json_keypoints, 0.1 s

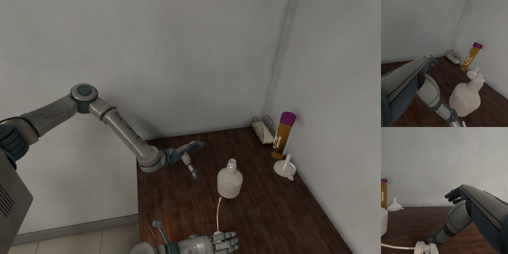R 690 -19 140, 66 49 -57, 75 -35 57, 93, tips 15 -10 122, 22 103 119, 4 105 123, -12 105 119, -28 101 99. L 680 289 142, 81 -23 -54, -30 -95 -4, 93, tips 15 37 105, 21 -131 99, 4 -132 103, -12 -132 99, -32 -124 77. Camera 583 -388 868, 6 78 -63, 100 -8 -1
{"right": {"points": [611.2, -77.5, 207.9, 648.2, 0.8, 107.4, 732.7, -38.4, 171.6], "thumb": [14.6, -9.8, 121.8], "index": [21.6, 103.3, 119.1], "middle": [4.1, 104.6, 122.7], "ring": [-12.4, 104.9, 119.5], "little": [-28.5, 100.7, 98.9]}, "left": {"points": [582.9, 316.4, 206.5, 663.1, 234.8, 139.4, 696.9, 342.6, 144.1], "thumb": [15.4, 36.6, 105.2], "index": [21.3, -130.7, 98.7], "middle": [4.4, -131.8, 103.0], "ring": [-12.3, -132.4, 99.2], "little": [-31.9, -124.0, 76.5]}}

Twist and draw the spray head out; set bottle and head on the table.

{"right": {"points": [611.0, -80.7, 215.9, 647.9, -2.2, 115.5, 732.4, -41.4, 179.6], "thumb": [14.6, -10.4, 121.7], "index": [21.5, 104.0, 119.2], "middle": [4.2, 105.2, 122.6], "ring": [-12.3, 105.6, 119.4], "little": [-28.4, 101.4, 98.6]}, "left": {"points": [580.0, 317.7, 212.7, 660.1, 236.0, 145.4, 694.0, 343.8, 150.0], "thumb": [15.4, 36.9, 104.9], "index": [21.3, -130.9, 99.4], "middle": [4.4, -131.8, 102.9], "ring": [-12.1, -132.0, 98.9], "little": [-31.8, -124.4, 76.6]}}
